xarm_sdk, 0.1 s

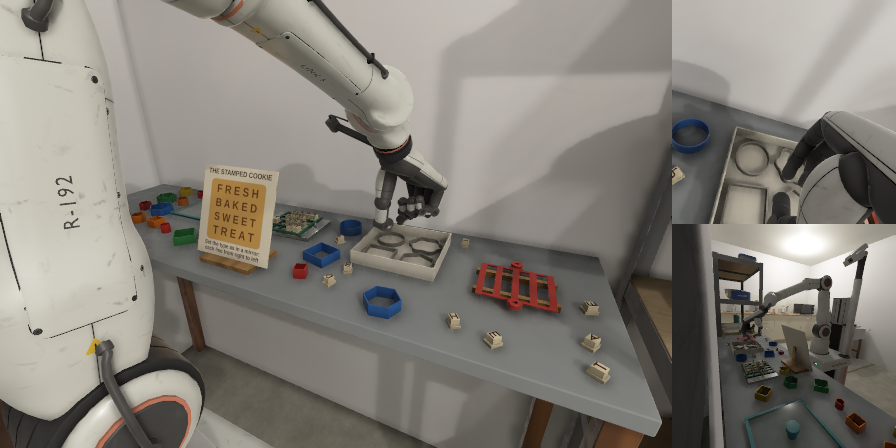R 610 -62 896, 0 12 -99, 94 -34 -5, 8, tips 24 45 154, 25 88 157, 9 62 105, -14 57 94, -30 55 85. Base. Camera -25 -268 1189, 81 44 -39, 47 -88 -2
arm.set_servo_cartesian([609.9, -61.7, 896.1, -177.3, -6.6, 70.0])
arm.set_gripper_position(52)
arm.move_thumb(24.2, 45.3, 154.5)
arm.move_index(24.8, 87.8, 157.2)
arm.move_middle(9.3, 61.9, 104.9)
arm.move_ring(-13.9, 57.0, 93.5)
arm.move_little(-30.5, 55.1, 84.5)
base.move(0.0, 0.0, 0.0)

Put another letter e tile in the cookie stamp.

arm.set_servo_cartesian([605.9, -104.7, 895.3, -177.6, -5.5, 55.8])
arm.move_thumb(24.3, 45.4, 154.5)
arm.move_index(24.7, 87.2, 157.0)
arm.move_middle(9.2, 62.2, 104.6)
arm.move_ring(-14.0, 57.6, 93.0)
arm.move_little(-29.9, 55.1, 84.4)
base.move(0.0, -0.1, 0.0)
